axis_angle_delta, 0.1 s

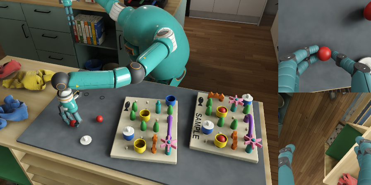R 364 -377 1057, 0 1 -100, 32 95 1, 126, tips 0 -75 146, 12 74 147, -12 74 147. L 669 305 885, 0 -1 -100, -36 93 -1, 24, tips 0 21 145, 12 -20 146, -12 -20 146. Base. Camera 820 1060 1661, -43 -63 -65, -82 57 -2

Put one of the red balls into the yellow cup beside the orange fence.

right position: 0.0 0.0 0.0
left gripper: 0.9; thumb: 0.0 -1.2 -0.4; index: 0.0 1.0 -0.3; middle: 0.0 1.1 -0.3
